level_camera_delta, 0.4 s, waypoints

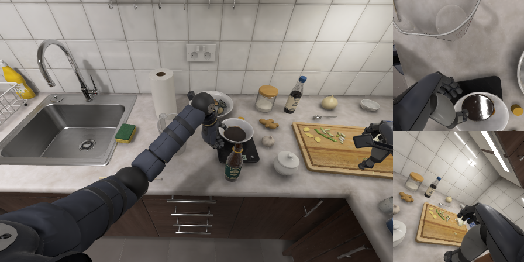R 443 373 307, 18 93 32, 44 -37 82, 80, tips 15 -1 124, 21 94 125, 4 95 125, -13 95 122, -27 96 107. L 103 544 528, 72 56 40, 49 -83 27, 36, tips 15 -21 124, 21 -73 125, 4 -73 125, -12 -73 122, -27 -75 109. Base. Head 18 45. Camera 635, 0 71 71, 100 0 0

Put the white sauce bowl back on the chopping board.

R500500500500500500499t500500500i500500500r500501500l500500500 L511529506500500500501t500500500i500500500m500500500r500500500l500500500 B500500500
